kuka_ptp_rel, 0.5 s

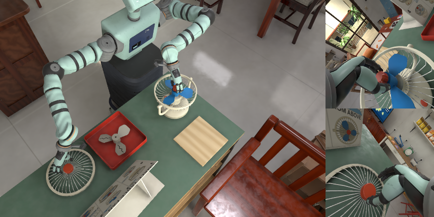R joints 82 110 -94 77 -122 66 -123, 413 -738 98, 0 0 -100, 22 -98 0, 58, tips 12 4 105, 18 74 106, 3 75 106. L joints 120 31 -82 100 100 -91 113, 489 -93 179, -1 0 -100, -97 24 1, 35, tips 13 -15 105, 18 -63 105, 3 -63 105. Torso joints 175. Base. Camera 1000 -688 1230, -38 37 -85, 69 72 1

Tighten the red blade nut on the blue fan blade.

R: PTP_REL {A1 0.11, A2 0.08, A3 0.12, A4 0.29, A5 -0.36, A6 0.33, A7 0.11}
R: GRIP(58.1)
L: PTP_REL {A1 16.57, A2 -17.23, A3 -18.63, A4 -22.57, A5 36.44, A6 -18.07, A7 45.74}
L: GRIP(35.3)
